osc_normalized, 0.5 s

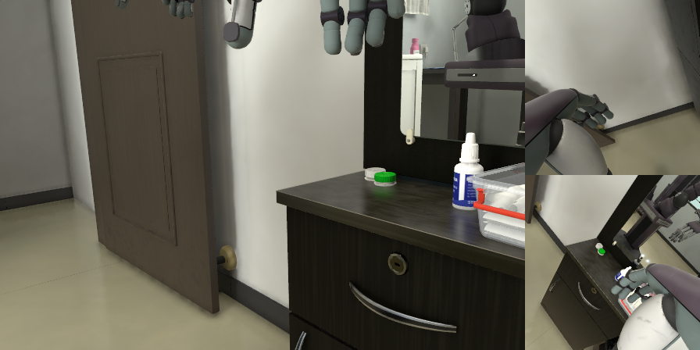R 380 -520 812, 0 0 -100, 100 0 0, 114, tips 15 -24 137, 21 109 141, 4 109 141, -13 110 136, -28 111 118. L 657 -118 891, 0 0 -100, -100 0 0, 114, tips 15 24 137, 21 -109 141, 4 -109 141, -13 -110 136, -28 -111 118. Camera 92 -680 789, 81 54 -21, 55 -84 -4

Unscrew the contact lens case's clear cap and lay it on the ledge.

[0.000, 0.002, -0.002, 0.000, 0.000, 0.000, -0.48, 0.000, 0.000, 0.000, -0.034, 0.000, 0.000, 0.013, -0.458, -0.301, 0.013, -0.459, -0.223, 0.006, -0.422, -0.036, 0.000, 0.000, 0.000, 0.000, 0.000, 0.000, -1.00, 0.000, 0.000, 0.000, 0.000, 0.000, 0.000, 0.000, 0.000, 0.000, 0.000, 0.000, 0.000, 0.000, 0.000, 0.000]
